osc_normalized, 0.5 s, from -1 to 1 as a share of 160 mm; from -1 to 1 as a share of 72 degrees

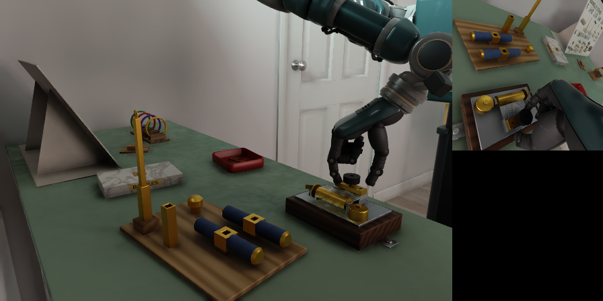R 398 7 915, 0 0 -100, 65 -76 0, 23, tips 15 20 124, 16 73 126, 6 44 74, -10 40 66, -22 39 59. Base. Camera 905 355 1143, -55 -79 -29, -82 58 -2

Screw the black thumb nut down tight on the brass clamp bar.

[0.014, -0.002, -0.003, -0.003, -0.004, 0.827, 0.50, 0.000, 0.000, 0.000, -0.007, 0.002, -0.007, 0.000, 0.000, 0.000, 0.000, 0.000, 0.000, 0.000, 0.000, 0.000, 0.007, 0.001, 0.000]
